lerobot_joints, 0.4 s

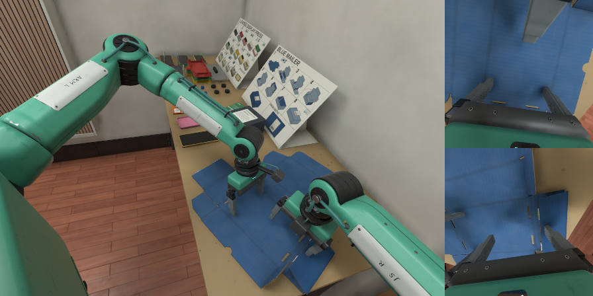R joints 90 36 -93 106 -89 80 -109, 555 -100 46, 1 12 -99, -1 -99 -12, 110. L joints 103 28 -115 103 103 -58 -22, 556 50 16, -1 -22 -98, -100 2 0, 109. Torso joints 531. Base. Camera 211 -136 573, 54 49 -68, 73 -68 8
{"right_j1.pos": 90.2, "right_j2.pos": 35.7, "right_j3.pos": -92.9, "right_j4.pos": 105.8, "right_j5.pos": -88.7, "right_j6.pos": 80.4, "right_j7.pos": -109.4, "right_grip.pos": 100, "left_j1.pos": 103.2, "left_j2.pos": 27.6, "left_j3.pos": -114.6, "left_j4.pos": 102.8, "left_j5.pos": 103.0, "left_j6.pos": -57.9, "left_j7.pos": -22.4, "left_grip.pos": 100, "t1.pos": 530.7, "forward.pos": 0.0, "left.pos": 0.0, "turn_left.pos": 0.0}

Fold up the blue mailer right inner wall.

{"right_j1.pos": 90.7, "right_j2.pos": 41.3, "right_j3.pos": -93.3, "right_j4.pos": 107.2, "right_j5.pos": -88.8, "right_j6.pos": 82.7, "right_j7.pos": -113.6, "right_grip.pos": 100, "left_j1.pos": 101.7, "left_j2.pos": 27.2, "left_j3.pos": -115.3, "left_j4.pos": 102.2, "left_j5.pos": 102.3, "left_j6.pos": -56.8, "left_j7.pos": -22.6, "left_grip.pos": 100, "t1.pos": 529.4, "forward.pos": 0.0, "left.pos": 0.1, "turn_left.pos": 0.0}
